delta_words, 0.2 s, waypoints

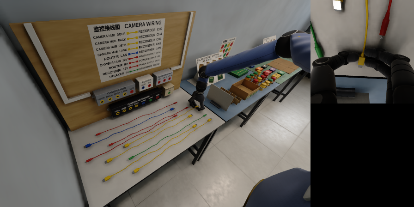R 400 818 861, 10 99 7, -58 0 82, 12, tips 0 -19 159, 15 14 159, -15 17 160. Base. Camera 822, 4 68 74, 100 -6 0

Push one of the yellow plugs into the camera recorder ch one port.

R down 1 tipaway 0 close 1t500499500i500494501m500501500 B500500500
